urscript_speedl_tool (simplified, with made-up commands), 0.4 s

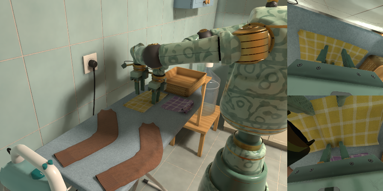R 74 523 1009, -6 100 5, 52 -1 86, 27. L -7 491 1063, 4 100 0, 49 -2 87, 43. Base. Camera 1416, 1 44 90, 100 -3 0

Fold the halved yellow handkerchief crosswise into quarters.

right: speedl(in_tool([-0.001, 0.000, 0.000, 0.01, 0.01, 0.09]), a=5)
right: rq_move(236)
left: speedl(in_tool([-0.003, -0.002, 0.004, 0.00, 0.00, 0.00]), a=5)
left: rq_move(155)
set_base([0.000, 0.000, 0.000])
